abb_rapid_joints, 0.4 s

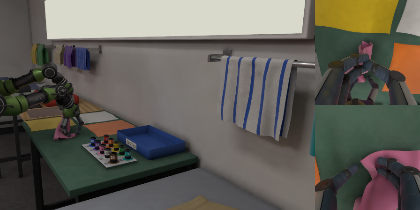R joints -28 -5 102 -13 -58 -161, 458 -42 19, 0 -1 -100, -98 -21 0, 38, tips 0 -29 145, 12 27 147, -12 27 147. L joints -22 -4 117 -15 -74 -159, 469 95 113, 0 0 -100, 100 0 0, 0, tips 0 0 141, 12 -5 143, -12 0 146. Torso joints 717. Base. Camera 41 -1515 487, 53 82 -21, 84 -54 0
T_ROB_R: MoveAbsJ [-28.4,-5.1,101.6,-12.7,-58.4,-160.8], vmax, fine, tool0;
T_ROB_R: g_MoveTo 38.4;
T_ROB_R: Set_thumb [0.0,-28.6,145.3];
T_ROB_R: Set_index [11.5,27.1,146.7];
T_ROB_R: Set_middle [-11.5,26.6,146.9];
T_ROB_L: MoveAbsJ [-21.9,-4.4,116.6,-14.7,-74.4,-159.1], vmax, fine, tool0;
T_ROB_L: g_MoveTo 0.0;
T_ROB_L: Set_thumb [0.0,0.3,141.1];
T_ROB_L: Set_index [11.5,-5.0,142.9];
T_ROB_L: Set_middle [-11.5,0.0,145.9];
Set_torso [716.7];
Set_base [0.0,0.0,0.0];

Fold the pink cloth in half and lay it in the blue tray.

T_ROB_R: MoveAbsJ [-28.4,-5.0,101.0,-12.8,-57.8,-160.6], vmax, fine, tool0;
T_ROB_R: g_MoveTo 38.8;
T_ROB_R: Set_thumb [0.0,-28.9,145.3];
T_ROB_R: Set_index [11.5,27.0,146.7];
T_ROB_R: Set_middle [-11.5,26.4,146.9];
T_ROB_L: MoveAbsJ [-21.9,-4.4,116.5,-14.6,-74.4,-159.1], vmax, fine, tool0;
T_ROB_L: Set_thumb [0.0,-14.1,132.8];
T_ROB_L: Set_index [11.5,3.8,138.6];
T_ROB_L: Set_middle [-11.5,18.8,135.0];
Set_base [0.0,-0.1,0.0];
